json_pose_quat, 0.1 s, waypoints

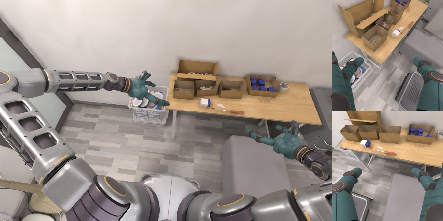R 523 -526 243, 73 25 -63, 27 -96 -6, 169, tips 0 -102 232, 37 164 207, 0 95 235, -37 164 207. L 710 142 250, 35 -67 -66, -80 -57 15, 168, tips 0 102 233, 37 -163 208, 0 -94 235, -37 -163 208. Camera 43 7 1166, 51 6 -86, 12 -99 0
{"right": {"position": [0.523, -0.526, 0.243], "rotation": [0.088, -0.896, -0.111, -0.420], "gripper": 0.169, "thumb": [0.000, -0.102, 0.232], "index": [0.037, 0.164, 0.207], "middle": [0.000, 0.095, 0.235], "ring": [-0.037, 0.164, 0.207]}, "left": {"position": [0.710, 0.142, 0.250], "rotation": [0.248, 0.823, -0.389, 0.331], "gripper": 0.168, "thumb": [0.000, 0.102, 0.233], "index": [0.037, -0.163, 0.208], "middle": [0.000, -0.094, 0.235], "ring": [-0.037, -0.163, 0.208]}}

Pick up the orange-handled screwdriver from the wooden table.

{"right": {"position": [0.547, -0.515, 0.228], "rotation": [0.072, -0.912, -0.025, -0.402], "gripper": 0.147, "thumb": [0.000, -0.093, 0.232], "middle": [0.000, 0.079, 0.235]}, "left": {"position": [0.703, 0.129, 0.257], "rotation": [0.260, 0.823, -0.382, 0.330], "gripper": 0.147, "thumb": [0.000, 0.093, 0.232], "index": [0.037, -0.164, 0.207], "middle": [0.000, -0.080, 0.235], "ring": [-0.037, -0.164, 0.207]}}
